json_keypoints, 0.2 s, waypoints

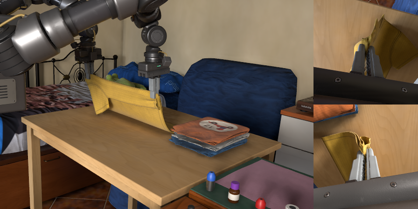R 557 -256 940, 8 0 -100, -100 -4 -8, 5. L 539 166 941, 8 1 -100, 100 4 8, 6. Base. Camera -205 -1117 1193, 65 72 -24, 75 -66 5
{"right": {"points": [546.5, -256.0, 1059.7, 569.1, -255.4, 941.2, 544.0, -256.5, 939.1]}, "left": {"points": [529.5, 165.5, 1060.7, 552.3, 166.9, 942.2, 526.6, 165.8, 940.1]}, "base": [0.0, 0.0, 0.000]}

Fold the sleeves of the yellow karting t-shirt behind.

{"right": {"points": [523.7, -257.4, 1043.2, 550.8, -256.7, 925.5, 524.2, -257.8, 922.4]}, "left": {"points": [506.7, 164.0, 1044.2, 533.9, 165.6, 926.5, 507.0, 164.5, 923.4]}, "base": [-0.1, 0.0, 0.000]}
